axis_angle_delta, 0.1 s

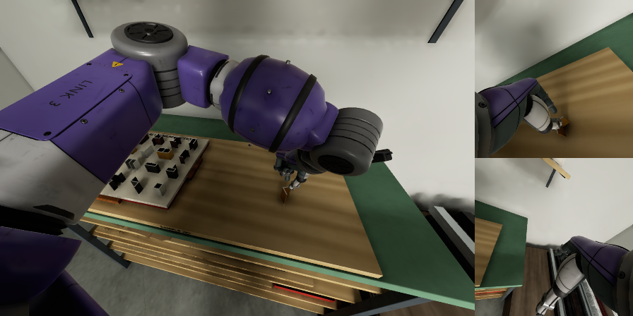R 369 -340 365, 0 0 -100, 97 -26 0, 96, tips 15 -12 123, 21 106 124, 4 106 125, -13 107 122. L 495 43 81, 0 0 -100, -80 -60 0, 5, tips 15 -32 124, 16 -61 125, 6 -44 75, -10 -40 67. Base. Head 27 40. Camera 183 39 395, 68 35 -64, 45 -89 0

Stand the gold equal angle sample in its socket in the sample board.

right position: 0.0 0.0 0.0
left position: 0.0 0.1 -1.0; gripper: 0.5; thumb: 0.0 0.0 0.0; index: 0.0 0.0 0.0; middle: 0.0 0.0 -0.1; ring: 0.0 0.0 0.0
base: 0.0 0.0 0.0
head: 0.0 -0.1
